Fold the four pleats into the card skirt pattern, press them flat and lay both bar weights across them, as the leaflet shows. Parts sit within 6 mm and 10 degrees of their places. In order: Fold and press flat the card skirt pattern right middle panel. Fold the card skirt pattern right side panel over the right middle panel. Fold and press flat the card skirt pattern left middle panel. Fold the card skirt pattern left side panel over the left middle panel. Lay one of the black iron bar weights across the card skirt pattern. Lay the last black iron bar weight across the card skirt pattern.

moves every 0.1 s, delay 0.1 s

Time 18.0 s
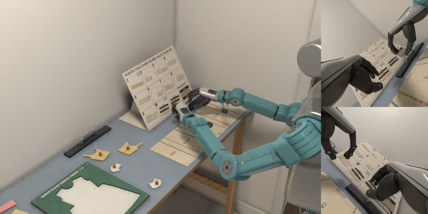C531 R536750662439574527432433530023t515528625i521566626m504566625e649737620 L515750634473574561531567432023t515472625i521434626m504434625e563727523

R494521504 L493520503
R498519501 L497518501
R500517500 L500517501
R500514500 L500514500
R500510500 L500510500
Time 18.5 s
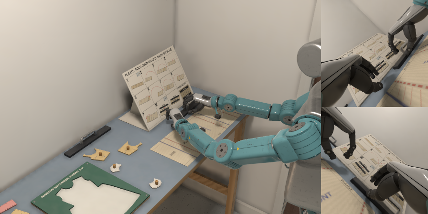C531 R534760664439574527432433530023t515528625i521566626m504566625e647736619 L512760636473574561531567432023t515472625i521434626m504434625e562722527

R501507499 L501507499
R507505495 L508506496
R513504491 L515505491
R517503488t500496501 L517503487t501505501
R517502487t500495501 L516502485t500507501
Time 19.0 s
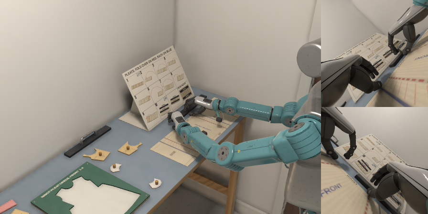C531 R537762662438574527432433530019t515532624i521566626m504566625e651740616 L516762633473574561530567433018t515467624i521434626m504434625e566730522

R517502488t500494501 L516502486t500508501
R516502489t500493501 L515503487
R512503492t500493501 L511503490t501508502
R506503496500500499500t500493501 L505503494499499500500t501508502
R502501499t500492501 L502501497t501509502
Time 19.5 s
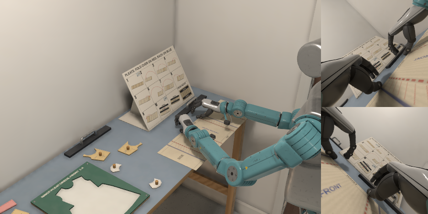C531 R544761656438574527433433530020t515531624i521566626m504566625e658745613 L523761628472574562530568433020t515470624i521434626m504434625e573738516

R501497500 L501498499
R500491500t500492501 L499491500t500509501
R501485501500500500500t500499501i500498500m500498500 L500486501t500507501
R510487498502500504500t500507499i500496499m500499500 L511487500501502500500t500502500
R523493494503500507500t501516497i500491498m500497499 L525494499501505500500t500496500
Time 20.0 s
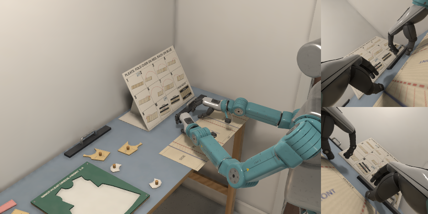C531 R545757656438574527432433530025t515525625i521565626m504565625e660745613 L524757628472574561531567432029t515478625i521434626m504434625e574739516

R537496490505501511500t500504499i500499500m500499500 L540499497501507501500t500494499
R546495488506501514500t500498501i500503501 L549498497501508501500
R551496486507501515500m500501501 L553499496501509500500
R551496486507501515500 L553498497501509500500
R550498486507501515500t500499500 L552499497501509500500
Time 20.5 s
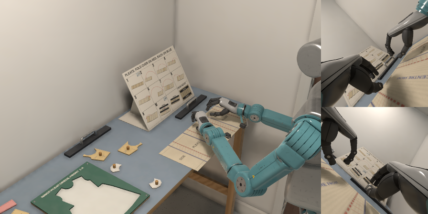C531 R566754651424556534449417523019t515530625i521564626m504564625e683752600 L547756626480573565521568430023t516473624i521434626m504434625e583746509

R550501486507502515500 L550500497501508500500
R550506486507503514500 L537508498501506500500
R549510486508504514500 L522517499501504500500
R549512487508504514500 L509520500
R548514486507504514500 L503518500
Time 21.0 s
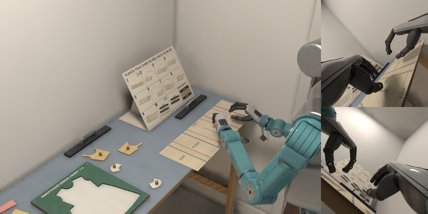C531 R592755644415530544473405513020t515529624i521564626m504564625e701751584 L567760625487572568513570429023t516472624i521434626m504434625e589749505

R543518488506504513500e515495486 L500511500
R535522491505503511500e511497499 Lt500505501
R519526497503502506500e502500510 L499506501t500508502
R505527501e494502515 Lt499510503
R499518502 Lt499512503
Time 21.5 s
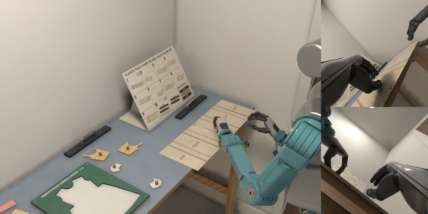C531 R609764639414511550491401506020t515529624i521564626m504564625e704750584 L567762625487571569513570430016t516465622i521434626m504434625e589749505

R499507501500500500500 Lt499513503
Lt499514503
R499501501 Lt499515503
L499507500t499517503
Lt499517503
R496500505496500503500 Lt499518503
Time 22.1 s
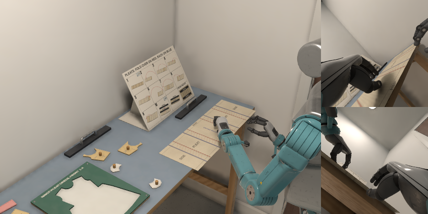C531 R608767640414511550491401505020t515529624i521564626m504564625e703750585 L567762625487571569513570430017t515467623i521434626m504434625e589749505

R491500509492501506500t500503500i500497500m500497500e489504506 Lt499519503
R487500512488501509500t500505500i500494500m500495500e486504510 Lt499520503
R486501512486500510500t500505500i500494500m500494500e485504509 Lt499521502
R488501509485500511500t500505500i500495500m500495500e485504504 Lt499521502
R492501506484500511500t500504499i500497499m500498499e487503497 Lt499522502
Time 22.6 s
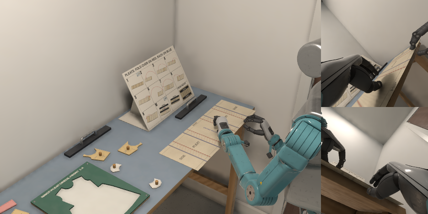C531 R603767645413508549505403524010t515534624i521559626m504559626e696752588 L567761626487571570513571430019t515468624i521434626m504434625e589749505

R495501503484500511500t501511496i500492497m500496498 Lt499523502
R498500502485500510500t501516494i499489496m500494497 Lt499523502
R499500501486500510500t501513495e497501495 Lt499524502
R499498501486500510500t502513495m500492497e500500498 Lt499524502
R499497501487500509500t503513495i500497498m500492497e502500500 Lt499525502
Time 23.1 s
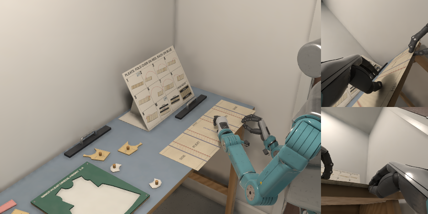C531 R602767645412503547523416548000t514540623i520550623m504559625e693753585 L567761626487571570513571431020t515469624i521434626m504434625e589749505

R498495501488500508500t504512496i500499499m500493497e503500501
R498496501493500505500t505511496i500501500m500494497e502500501 Lt499526502
Rt506510496i500502501e500499501
Rt506509497i501500500 Lt499527502
Rt506510497i500499500 Lt499527501
